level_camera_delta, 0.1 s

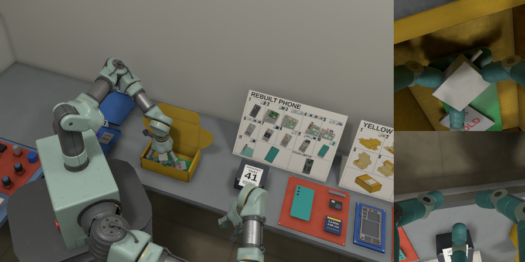R 195 1190 745, -10 97 24, -61 -25 75, 40, tips 0 -28 147, 25 14 146, -24 14 146. L -72 1329 1151, 3 100 8, 9 -8 99, 46, tips 0 33 133, 22 -14 131, -28 -19 134. Base. Camera 2151, 4 71 71, 100 -6 0

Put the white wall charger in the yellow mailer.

R500500500500500500501t500500500i500500500m500501500 L500500500500500500504t500503504i503498500m497499504 B500500500
